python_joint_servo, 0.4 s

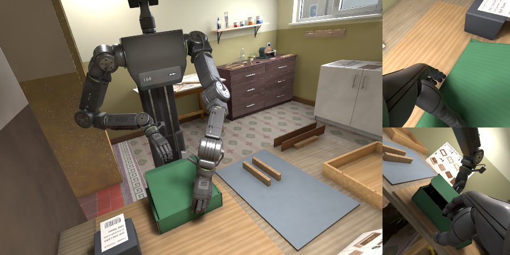R joints -20 36 -53 128 139 54 -119, 275 -69 944, 27 8 -96, 93 25 28, 38, tips 12 14 104, 17 65 105, 3 65 105, -11 65 102, -23 67 92. L joints 48 -2 -56 42 53 -65 14, 523 -39 909, -55 -10 -83, -78 41 47, 81, tips 13 11 103, 17 -89 104, 3 -90 106, -11 -90 102, -23 -87 86. Torso joints 918. Base. Camera 1051 -178 1442, -86 27 -43, 35 93 -13
right.servo_j([-0.354, 0.625, -0.923, 2.242, 2.422, 0.946, -2.077])
right.gripper.move(0.038)
right.move_thumb(0.012, 0.014, 0.104)
right.move_index(0.017, 0.065, 0.105)
right.move_middle(0.003, 0.065, 0.105)
right.move_ring(-0.011, 0.065, 0.102)
right.move_little(-0.023, 0.067, 0.092)
left.servo_j([0.833, -0.029, -0.970, 0.724, 0.933, -1.140, 0.238])
left.gripper.move(0.081)
left.move_thumb(0.013, 0.011, 0.103)
left.move_index(0.017, -0.089, 0.104)
left.move_middle(0.003, -0.090, 0.106)
left.move_ring(-0.011, -0.090, 0.102)
left.move_little(-0.023, -0.087, 0.086)
torso.move(0.918)
base.move(0.000, 0.000, 0.000)

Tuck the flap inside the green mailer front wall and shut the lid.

right.servo_j([-0.319, 0.502, -0.952, 2.167, 2.421, 1.020, -2.106])
right.move_thumb(0.013, 0.015, 0.104)
right.move_index(0.018, 0.064, 0.105)
right.move_middle(0.003, 0.064, 0.105)
right.move_little(-0.023, 0.066, 0.092)
left.servo_j([0.828, -0.025, -0.972, 0.733, 0.929, -1.134, 0.242])
left.move_thumb(0.013, 0.007, 0.104)
left.move_little(-0.023, -0.088, 0.086)
